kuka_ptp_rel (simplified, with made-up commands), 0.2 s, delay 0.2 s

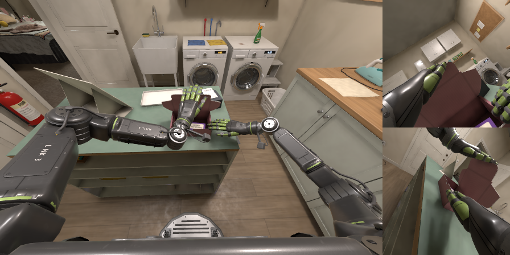R joints 31 45 -36 86 101 -55 -63, 503 -182 864, 15 33 -93, 33 87 36, 29, tips 55 104 75, 27 143 97, 4 152 103, -18 145 97, -40 123 85. L joints 82 22 -110 106 -19 -72 110, 567 -29 1008, 75 -22 -63, -60 18 -78, 30, tips 56 -104 75, 27 -144 97, 4 -153 102, -18 -145 97, -39 -126 82. Torso joints 444. Base. Head -1 49. Camera 96 -2 1411, 66 -1 -75, -1 -100 0

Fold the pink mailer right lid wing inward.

R: PTP_REL {A1 0.05, A2 -0.05, A3 -0.01, A4 -0.08, A5 -0.02, A6 -0.03, A7 -0.01}
R: GRIP(14.8)
L: PTP_REL {A1 -0.66, A2 -0.46, A3 -0.01, A4 -2.30, A5 -0.91, A6 1.33, A7 0.70}
L: GRIP(30.0)
L: SET_index({index_x -0.1, index_y -1.1, index_z -1.1})
L: SET_little({little_x -1.1, little_y 1.4, little_z 1.7})
